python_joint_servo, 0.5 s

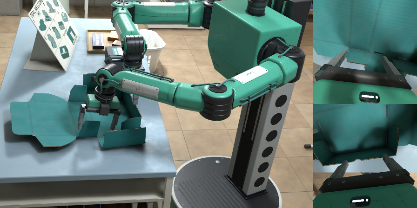R joints 88 24 -86 100 -91 94 -96, 554 -44 86, 0 0 -100, -15 -99 0, 110. L joints 88 19 -91 71 81 -80 -46, 741 74 52, 19 -3 -98, -97 15 -20, 110. Torso joints 582. Camera 1210 1299 993, -42 -73 -54, -89 45 8
right.servo_j([1.539, 0.426, -1.495, 1.750, -1.587, 1.636, -1.667])
right.gripper.move(0.110)
left.servo_j([1.540, 0.328, -1.582, 1.236, 1.413, -1.394, -0.805])
left.gripper.move(0.110)
torso.move(0.582)

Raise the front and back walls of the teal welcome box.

right.servo_j([1.525, 0.430, -1.503, 1.749, -1.599, 1.618, -1.673])
left.servo_j([1.600, 0.331, -1.556, 1.239, 1.602, -1.609, -0.816])
torso.move(0.578)
